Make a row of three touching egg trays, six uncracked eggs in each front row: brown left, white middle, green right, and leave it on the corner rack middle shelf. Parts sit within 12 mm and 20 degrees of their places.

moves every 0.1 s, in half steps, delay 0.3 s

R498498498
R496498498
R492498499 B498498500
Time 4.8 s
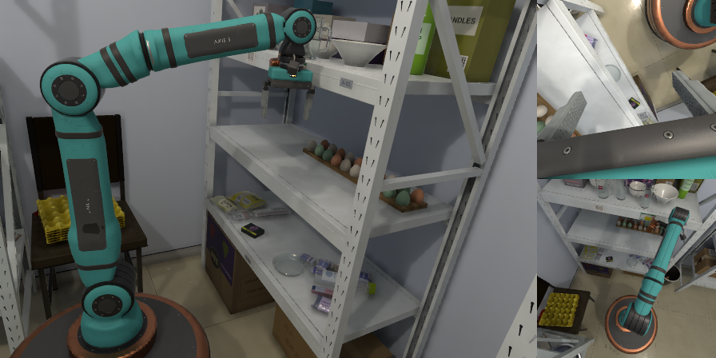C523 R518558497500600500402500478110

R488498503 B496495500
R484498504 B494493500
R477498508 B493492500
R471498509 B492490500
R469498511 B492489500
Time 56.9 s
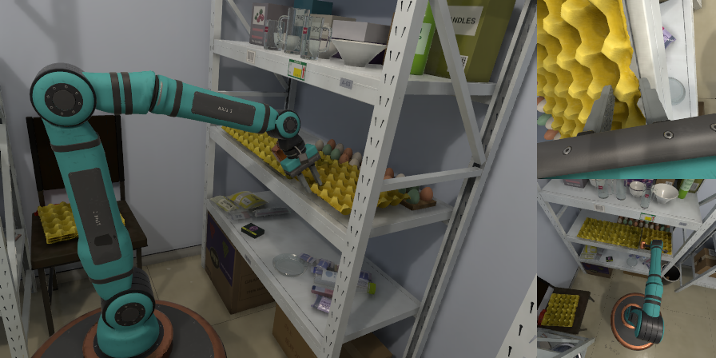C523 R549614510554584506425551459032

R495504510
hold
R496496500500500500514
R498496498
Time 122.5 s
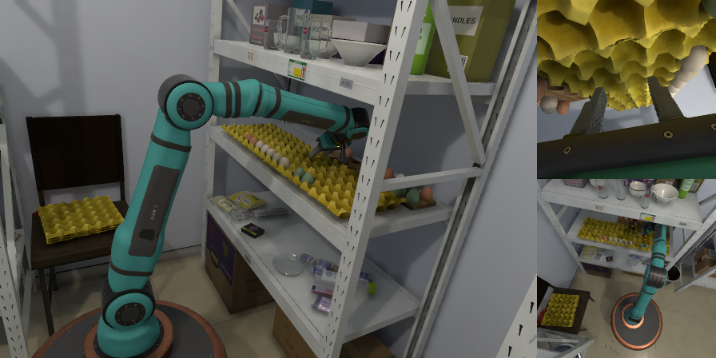C523 R561606569466571562412500453053

R629500500
R631500500
R629498500
R631498500
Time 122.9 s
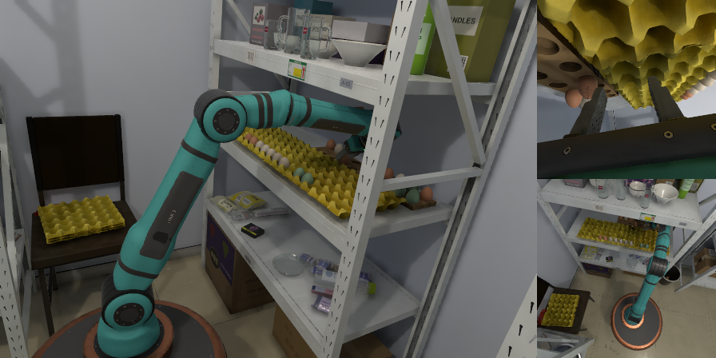C523 R582606569466571562412500453053

R629498498
R621498499
R597498499
R566498500
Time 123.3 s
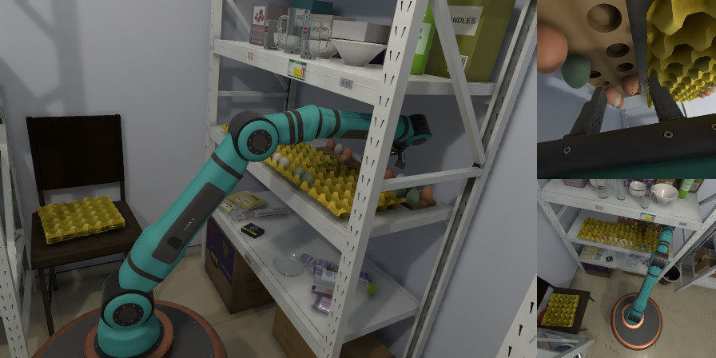C523 R610606570466571562412500453053

R532496499
hold
R500496498
hold
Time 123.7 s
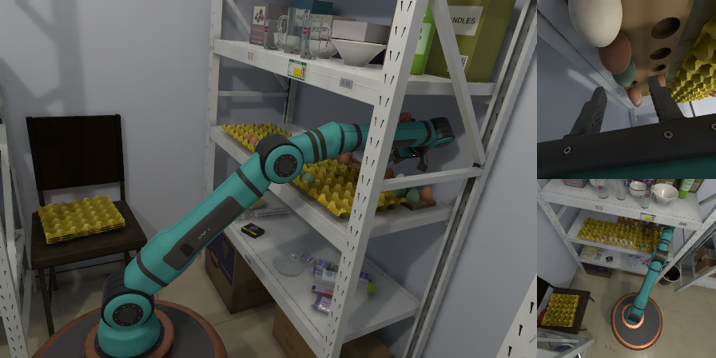C523 R627607570466571562412500453053

hold
hold
R498516498
R496536498500500500497
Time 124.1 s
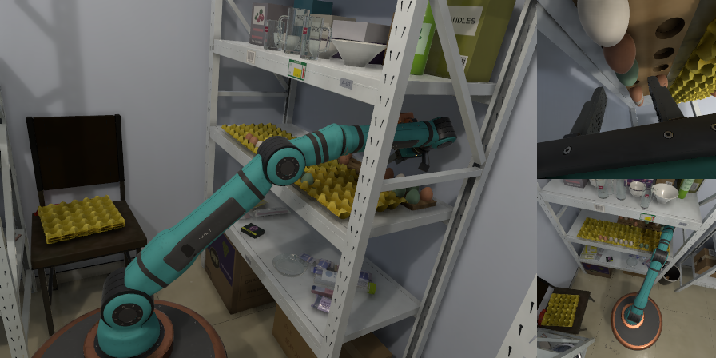C523 R627607570467571562412500453053

R496550498
R496546498
R498530498500500500497
R498514498
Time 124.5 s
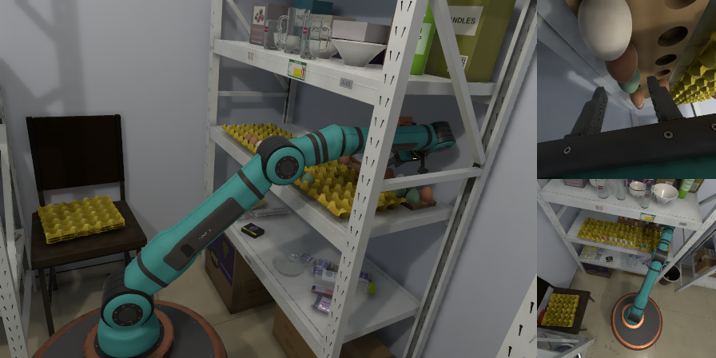C523 R627611570467571562412500453050

R498502498500500500497
hold
R498498498500500500497
hold
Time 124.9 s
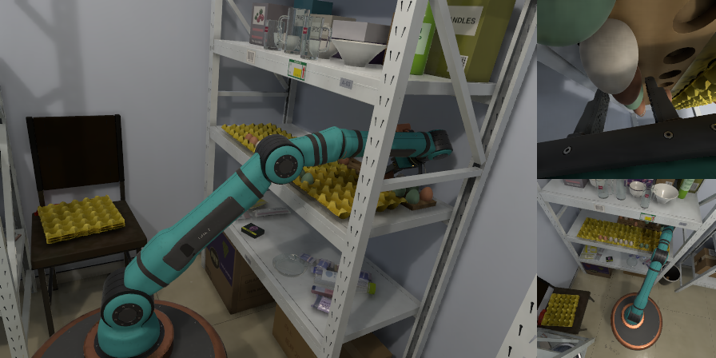C523 R627617570466571562412500453044

R498498498500500500497
hold
R498490498502500500500
R498468496504500502500
R494440497510500505500
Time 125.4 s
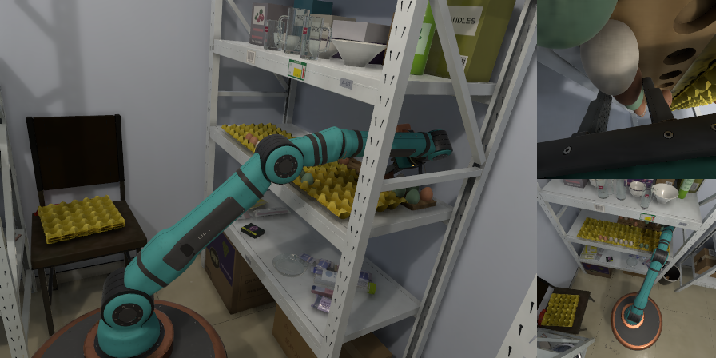C523 R627617570466571562412500453041

R488410503514500505500
R471406511516500505500
R439432530
R407468547504500502500
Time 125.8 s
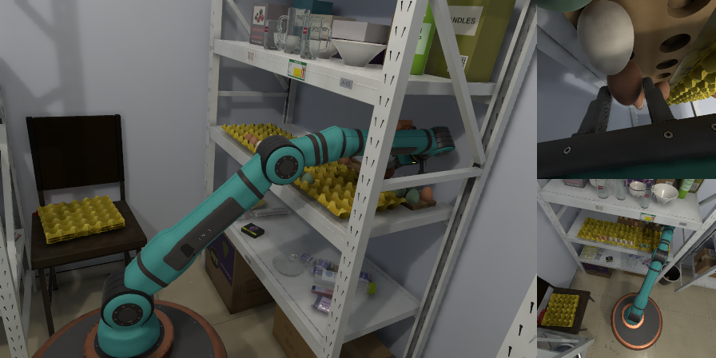C523 R627611570465568565412500453040

R390492558
R388498556498500500500
R388500556
R388498556498500498500
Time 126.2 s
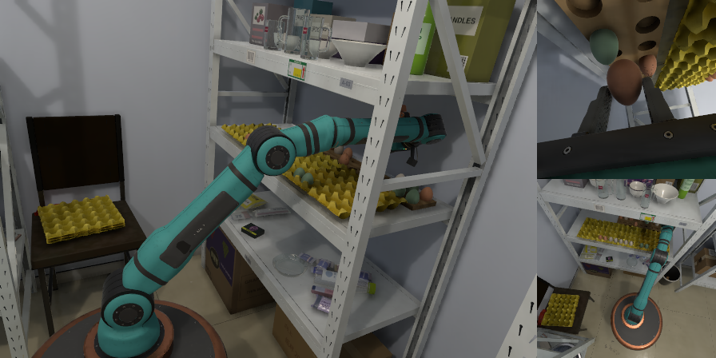C523 R615600577464564568412500453040

R388498556498500498500
R388496556
R390498556498500500500
R390498556496500500500
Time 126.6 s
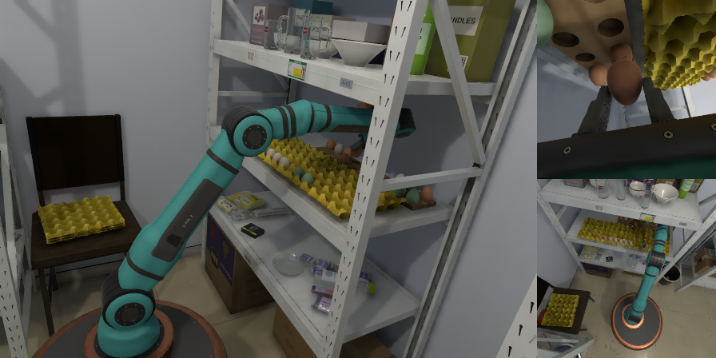C523 R595601587464564568412500453040

R390498558
R388496558498500498500
R388496556
R388496556498500498500
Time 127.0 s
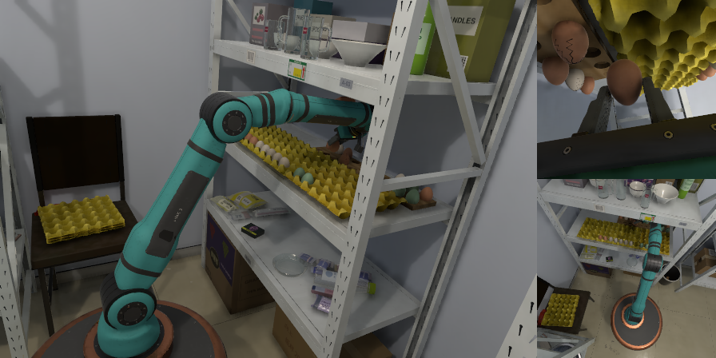C523 R575601598464566566412500453040

R388496556
R388498558
R388498556498498500500
R390496556
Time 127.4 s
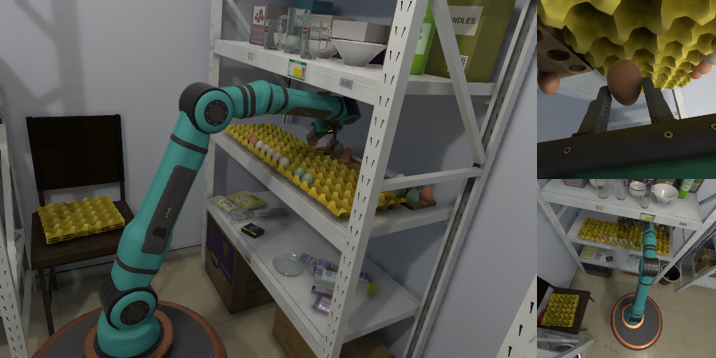C523 R554601609465567565412500453040

R390498558498500500500
R390496558
R388498556498500498500
R388496556
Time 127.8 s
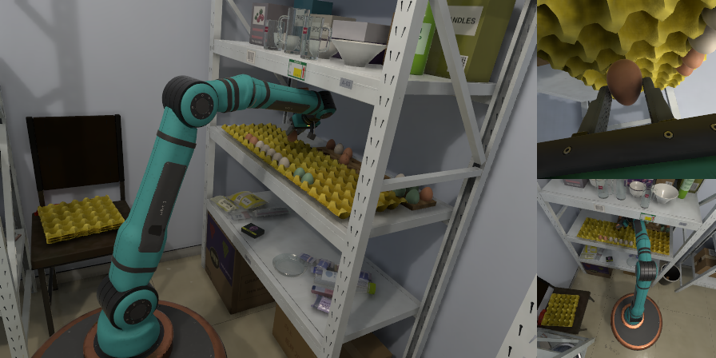C523 R534602620465568564412500452040

R388496556
R390496558500500500500
R390498558498500500500
R392502556
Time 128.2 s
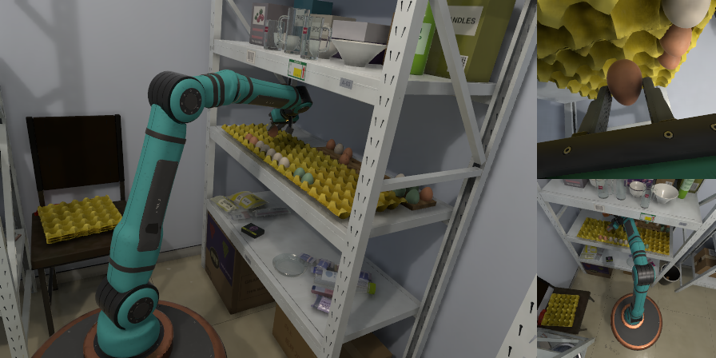C523 R514602631466569563412500453040

R399510551
R418526540500500500500
R450546523
R479560508
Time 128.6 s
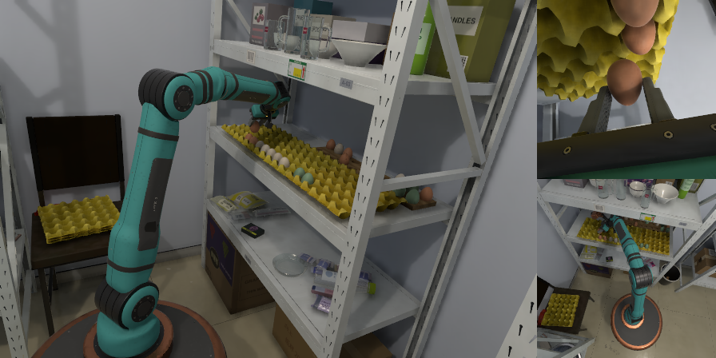C523 R494603642466570563412500453040

R496556500
R498542496
R498520496
R498506496
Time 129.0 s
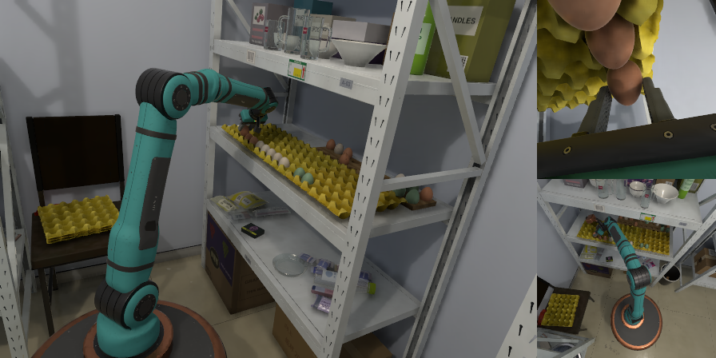C523 R485612647466571562412500453040

hold
hold
R500496498500500498513
hold
hold
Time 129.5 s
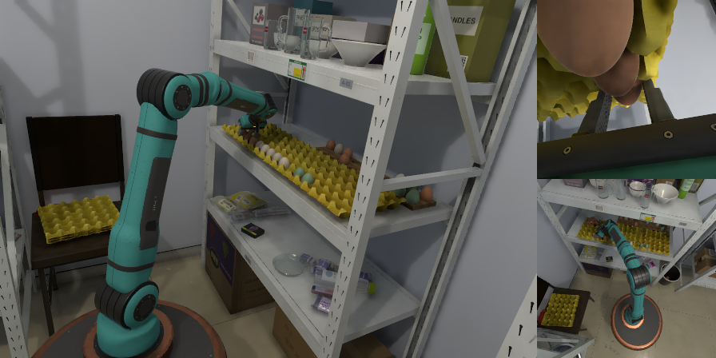C523 R485616646466570563412500453040

hold
R498490498
R498470498
R509450495
R537444489
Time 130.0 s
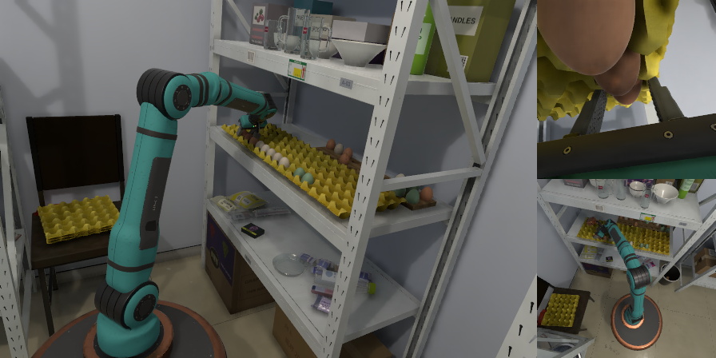C523 R485616646467571563412500453053

R570452482
R597472477
R613486472
R619496471
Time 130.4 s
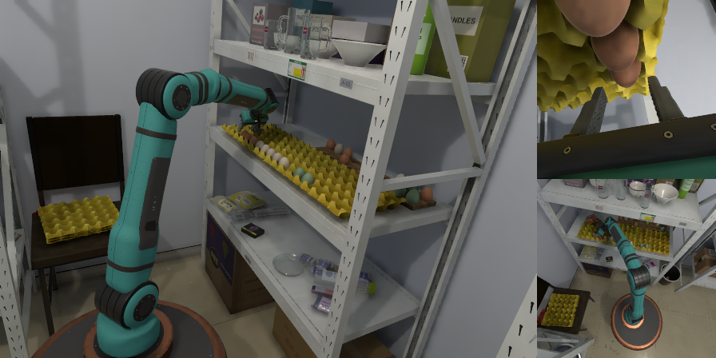C523 R488609646467571563412501453053

R621498471
R619498471
R619500473
R619498473
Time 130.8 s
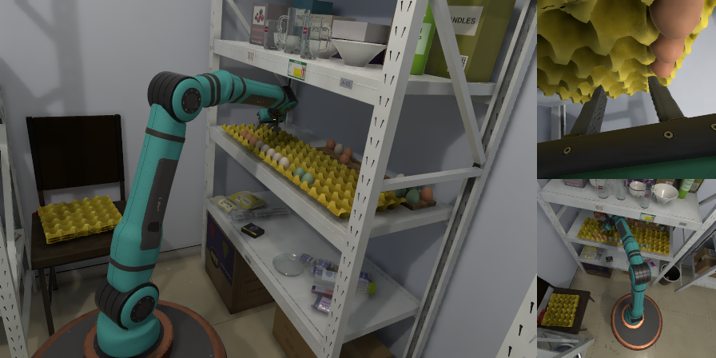C523 R507606642467571563412500453053

R619498471
R621498471
R621498471
R621498473
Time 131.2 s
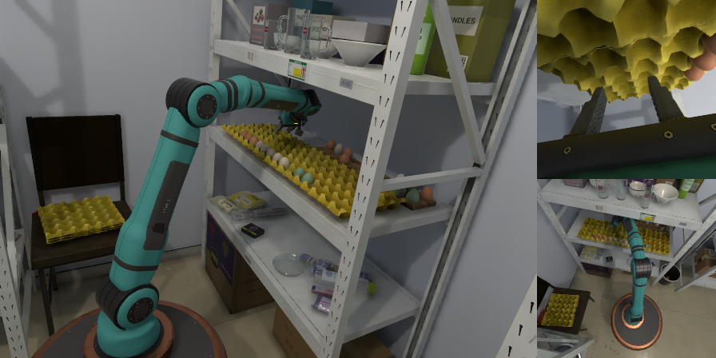C523 R530606637467571563412500453053

R619498471
R619498471
R619498471500500500500
R619498473
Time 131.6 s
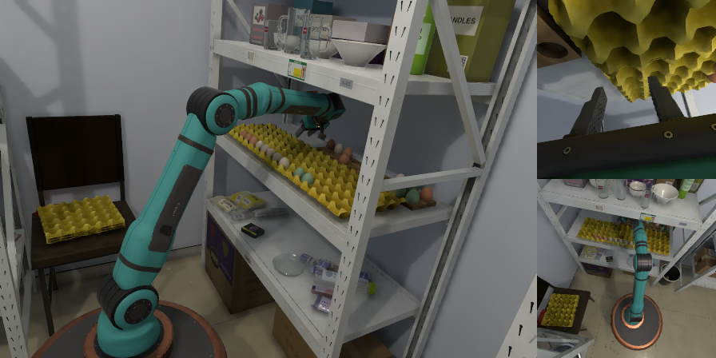C523 R552606632467571562412500453053

R619498473
R617498473
R609498474
R588498478
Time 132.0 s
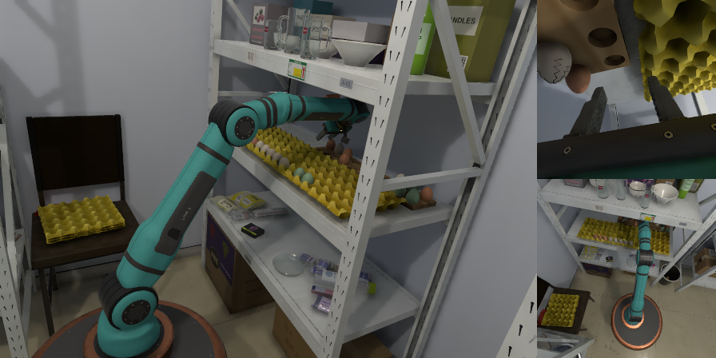C523 R575607627466571562412500453053

R560496484
R529496491
hold
hold
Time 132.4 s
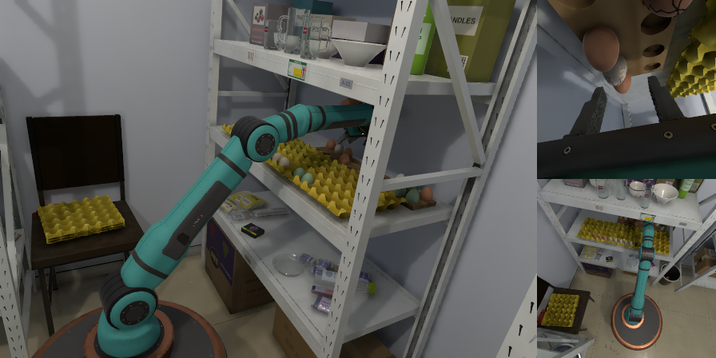C523 R595607623466571562412500453053

R498496498
hold
R498502498
R498522498
R498540498500500500497
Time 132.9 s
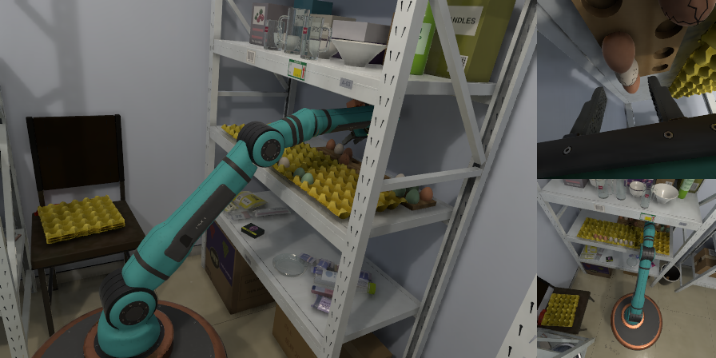C523 R599607622467571562412500453053

R500550498
R498544498500500500497
R498528498
R498512498500500500497
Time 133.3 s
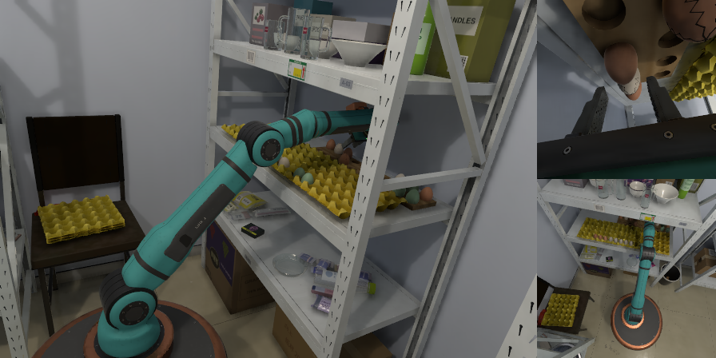C523 R599612622466571562412500453050

hold
R498498498500500500497
R498496498
R498496498500500500497
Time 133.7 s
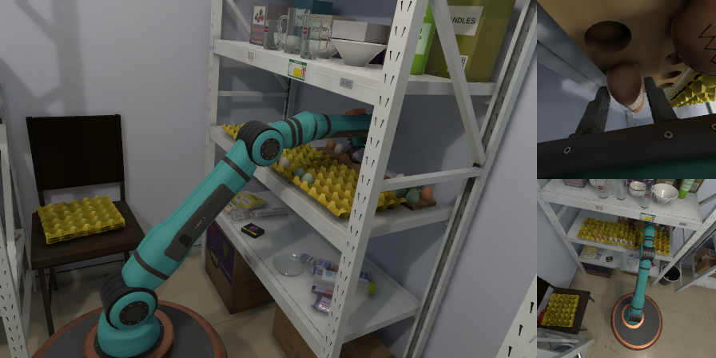C523 R599617622466571562412500453044

hold
R498488498
R498468498
R490442499
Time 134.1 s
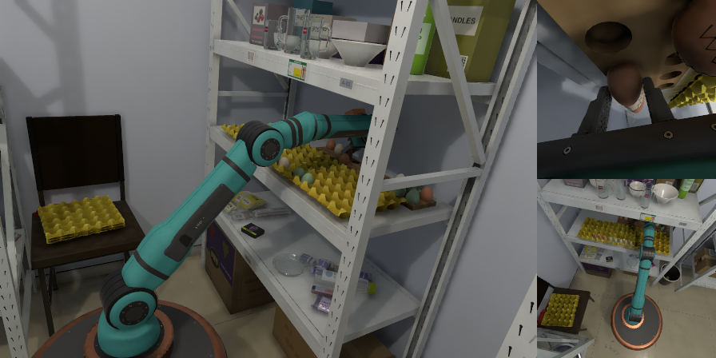C523 R599617622466571562412500453041

R469424505
R442424515
R409446524
R389474530
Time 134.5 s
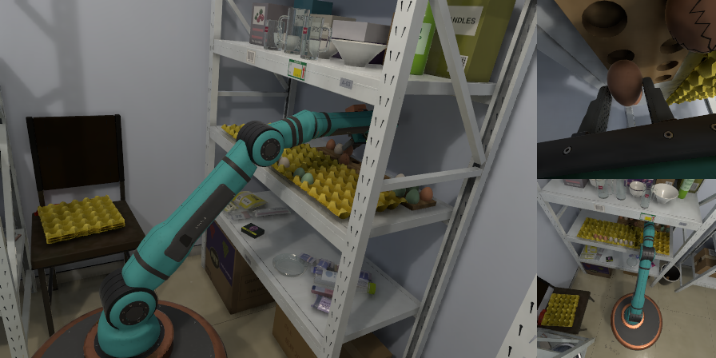C523 R598611623466571562412500453041

R376492533
R376496533
R376496533
R376496533
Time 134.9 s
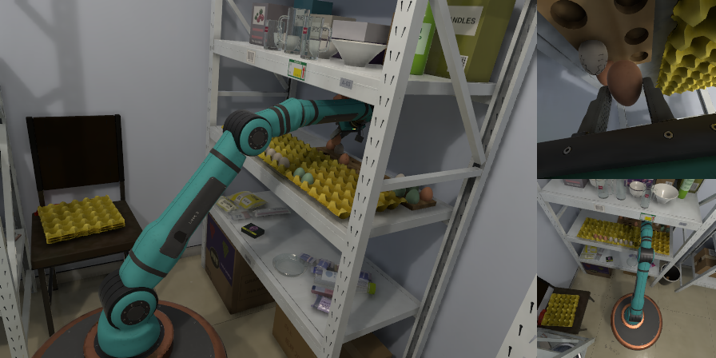C523 R582603627466571562412500453041

R376496533
R376496535
R376496535
R376496535
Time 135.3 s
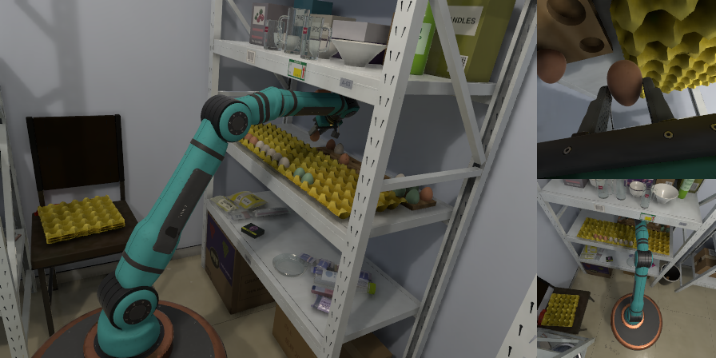C523 R559603634467571562412500453041

R376496533
R376494533
R376496533
R376494533
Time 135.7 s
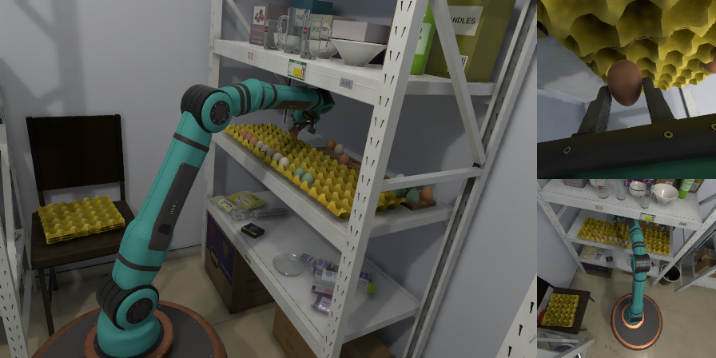C523 R537603641467571562412500453041

R376496533
R376494533
R376496535
R376498535
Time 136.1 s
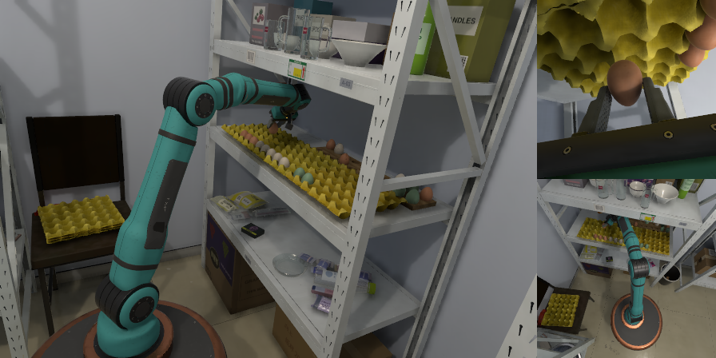C523 R517603646467571562412500453041

R380506533
R395518526
R428538517
R463556509
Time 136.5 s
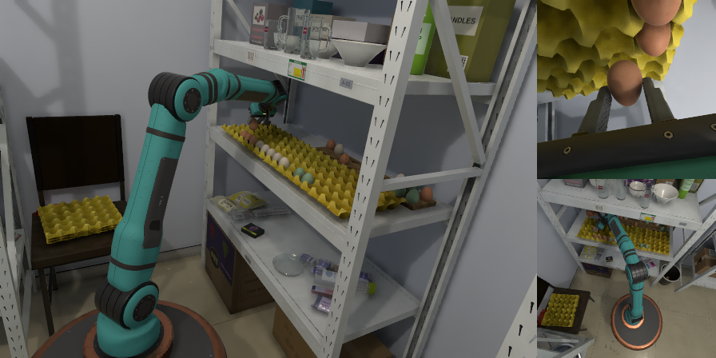C523 R492604654467571562412500453041

R488556501
R496544498
R498522498
R498506498
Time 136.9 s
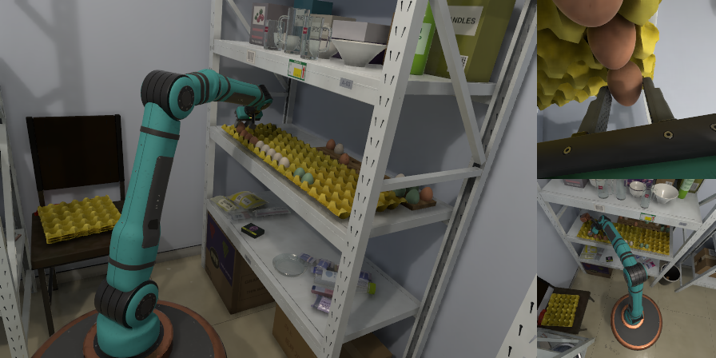C523 R480611657467571562412500453041

hold
hold
R498496498500500500512
hold
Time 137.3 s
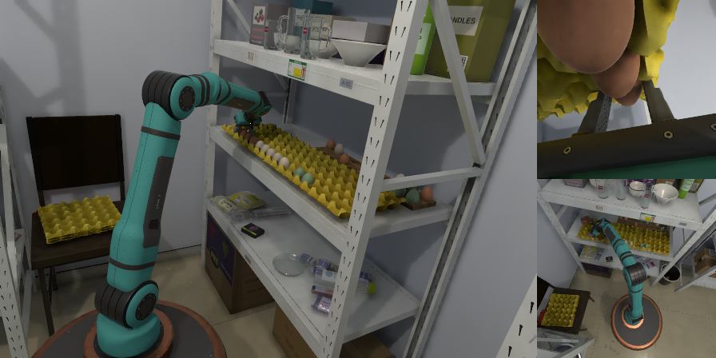C523 R480616657466571562412500453041

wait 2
R498490498
R498468498
R508450497
R539442494
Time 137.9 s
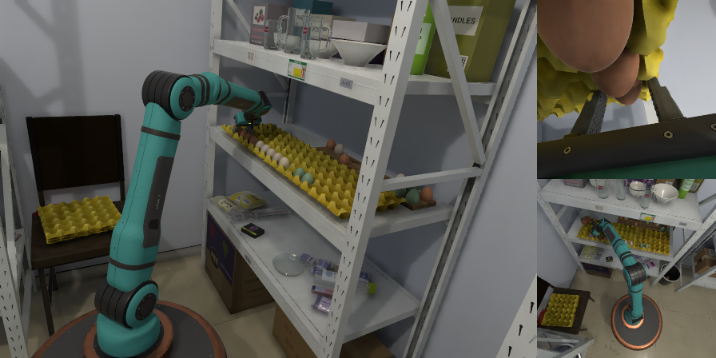C523 R479616657466571562412500453053

R573452491
R602472487
R618488487
R624496488
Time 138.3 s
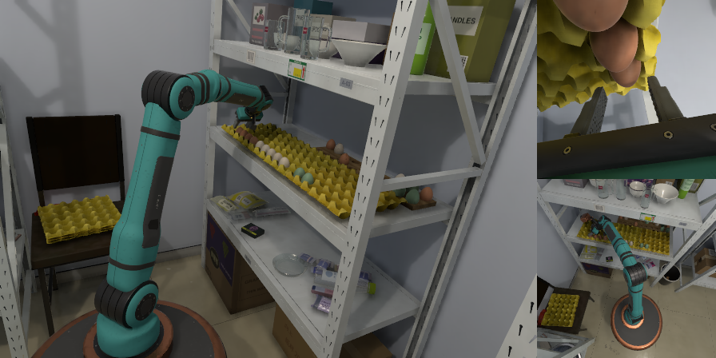C523 R480610657466571562412500453053

R624498488
R622498485
R622498485
R624498486
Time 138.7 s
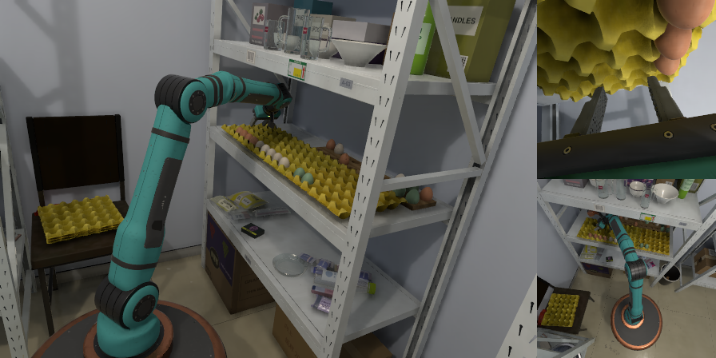C523 R499606656466571562412500453053

R624498488
R624498488
R624498488
R624498488
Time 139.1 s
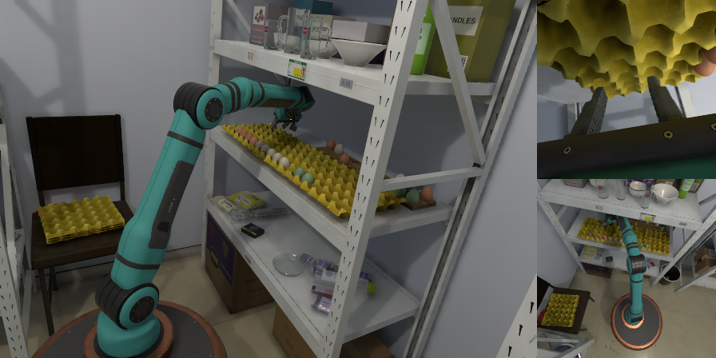C523 R525606653466571562412499453053

R624498488
R622498487
R622498485
R622498487
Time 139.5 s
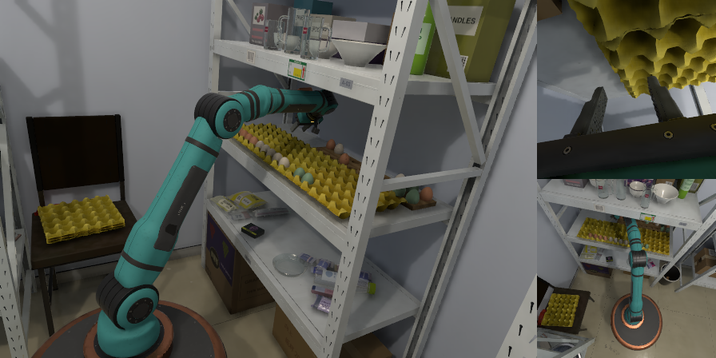C523 R548606652466571562412499453053

R614496489
R591498491
R561496492
R531496493
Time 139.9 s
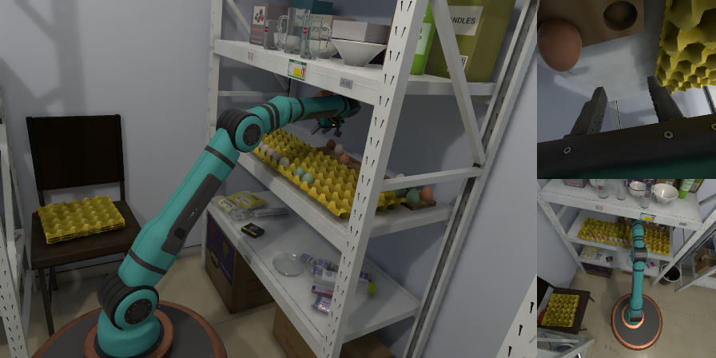C523 R571607650466571562412500453053

hold
hold
hold
R498516500
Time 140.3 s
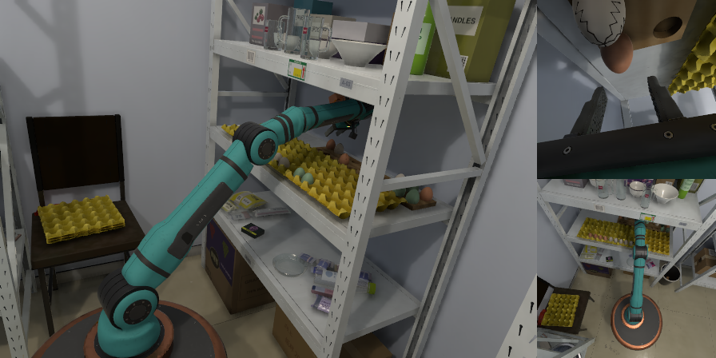C523 R584607648466571562412499453053

R498538500500500498497
R498552500
R498548500500500500497
R498530498
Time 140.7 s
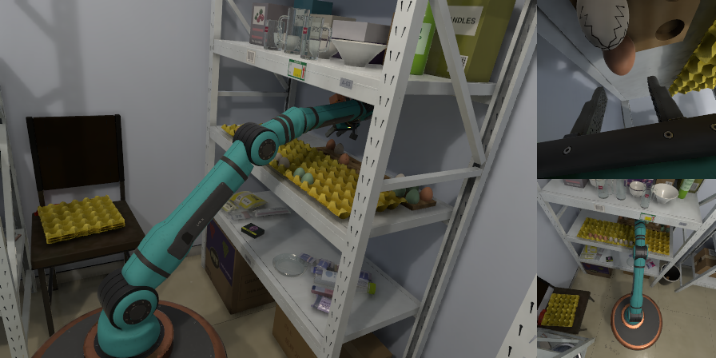C523 R585607648466571562412500453053

R498514498500500500497
R498502498
R498498498500500500497
hold
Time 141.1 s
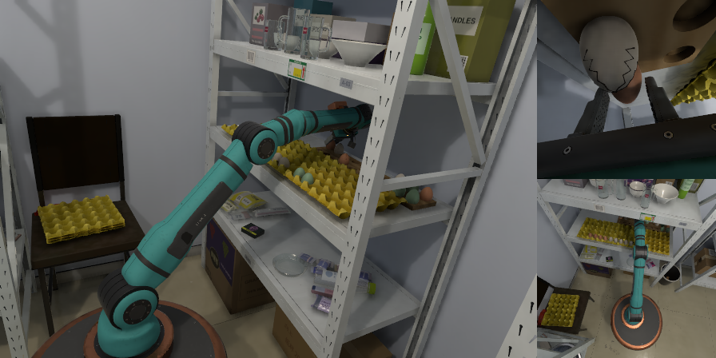C523 R585617649466571562412500453044

R498496498500500500497
hold
R498492498
R498472498
R494448497
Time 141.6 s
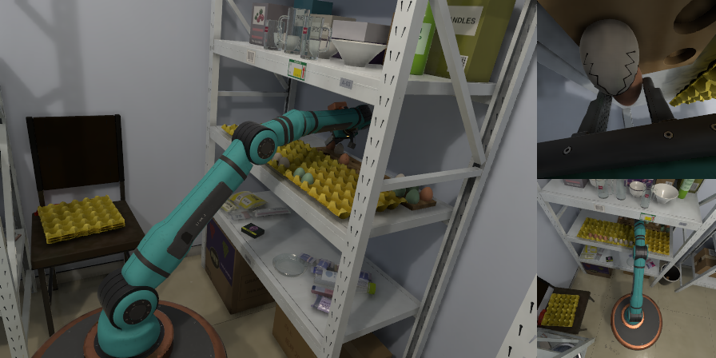C523 R585617649466571562412500453041

R474426502
R447422507
R412442514
R388468516
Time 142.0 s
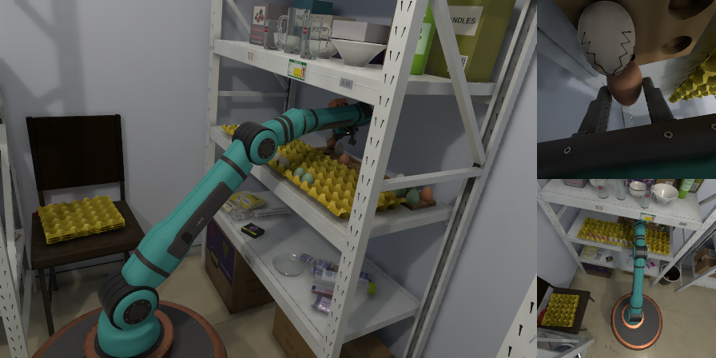C523 R584612649466571562412500453040

R376490518
R372496518
R374496520
R374496520
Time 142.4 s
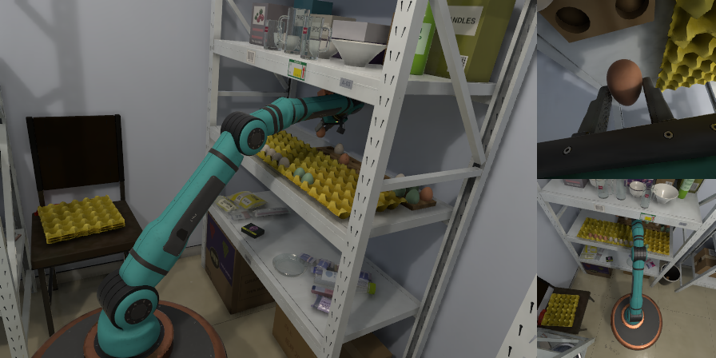C523 R568603652466571562412500453040

R372496520
R372496518
R372494518
R374494520
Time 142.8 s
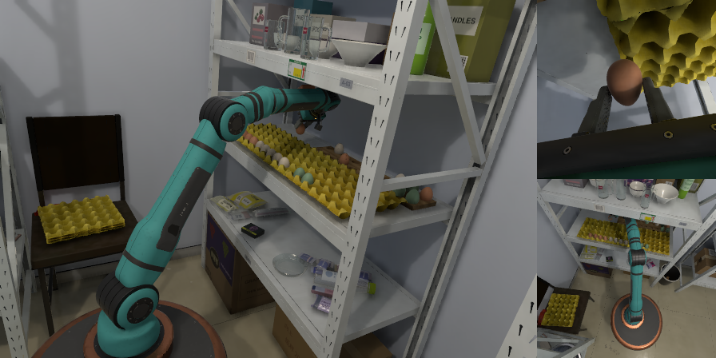C523 R545603656467571562412500453040

R374496520
R374496520
R372496518
R372494520
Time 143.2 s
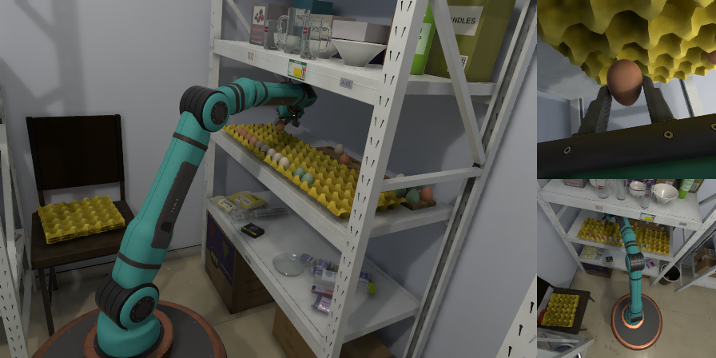C523 R522603660467571562412500453040

R372496520
R374496520
R378504519
R386512517
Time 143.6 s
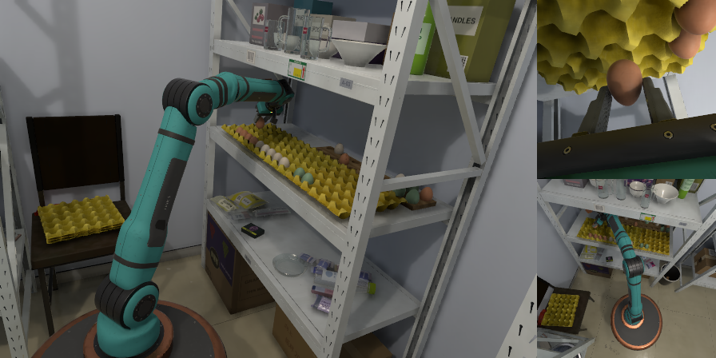C523 R502603663467571562412500453040

R418536512
R453552506
R484558498
R494546497
